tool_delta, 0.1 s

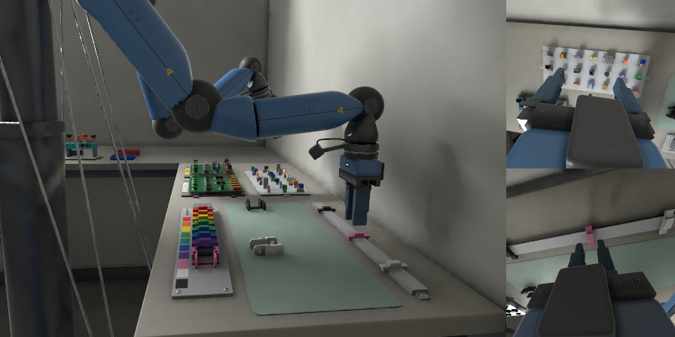R 214 227 754, 0 100 0, 13 0 -99, 27. L 75 96 1311, 38 91 18, 7 16 -98, 94. Base. Camera 278, 0 17 99, 100 -2 0

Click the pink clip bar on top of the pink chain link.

R505499510500501499500 L500500499 B500500500
